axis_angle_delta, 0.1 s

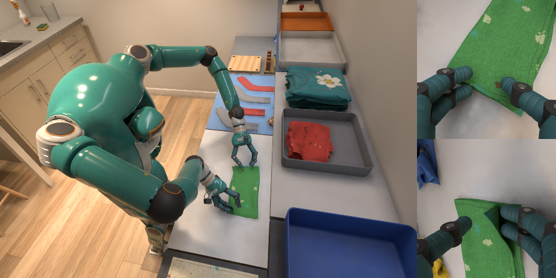R 463 -108 38, 63 -17 -75, -77 0 -64, 31, tips 0 -25 145, 12 23 146, -12 24 146. L 491 110 34, 29 -64 -72, -91 -41 0, 31, tips 0 25 146, 12 -23 146, -12 -23 147. Base. Camera 526 -557 877, -20 67 -71, 97 22 -7

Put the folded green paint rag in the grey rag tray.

right position: -0.5 0.0 0.0; gripper: 3.2; thumb: 0.0 0.0 0.0; index: 0.0 0.0 0.0; middle: 0.0 0.1 0.0
left position: -0.1 0.4 0.0; gripper: 3.1; thumb: 0.0 0.0 0.0; index: 0.0 0.0 0.0; middle: 0.0 -0.1 0.0
base: 0.0 0.0 0.0
